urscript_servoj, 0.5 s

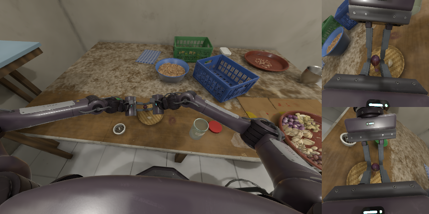R joints 56 23 -73 88 -38 -11 -162, 537 129 136, 27 74 -61, 84 13 53, 25. L joints 77 66 -106 106 -14 3 -151, 541 153 123, 48 -63 -61, -84 -12 -53, 26. Torso joints 364. Base. Head 5 52. Camera 129 8 668, 61 5 -79, 9 -100 0
servoj([0.9814, 0.4086, -1.2755, 1.5308, -0.6628, -0.1960, -2.8330]) # right
rq_move(198) # right
servoj([1.3400, 1.1548, -1.8582, 1.8565, -0.2373, 0.0592, -2.6426]) # left
rq_move(194) # left
set_torso([0.364])
set_base([0.000, 0.000, 0.0000])
set_head([0.0876, 0.9065])

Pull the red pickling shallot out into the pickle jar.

servoj([0.9845, 0.3925, -1.2899, 1.5103, -0.6490, -0.1932, -2.8357]) # right
rq_move(210) # right
rq_move(206) # left
set_base([0.000, 0.000, -0.0001])
